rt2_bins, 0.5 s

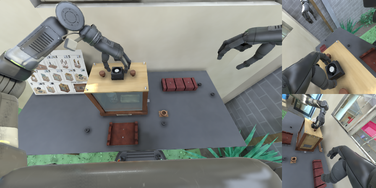R 384 -344 372, 12 17 -98, 56 80 21, 61, tips 15 9 125, 24 84 125, 6 84 126, -10 40 66, -22 39 60. L 440 92 289, 0 1 -100, 3 100 1, 61, tips 15 -8 125, 24 -84 126, 7 -84 125, -10 -40 65, -22 -40 59. Base. Head -2 54. Camera 90 -4 615, 54 -2 -84, -3 -100 0

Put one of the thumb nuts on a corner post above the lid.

0 128 128 128 128 128 128 95 128 128 128 128 128 128 128 128 128 128 128 128 128 128 128 128 128 157 128 128 128 92 128 128 128 128 128 128 128 128 128 128 128 129 128 129 129 128 128 128 128 128
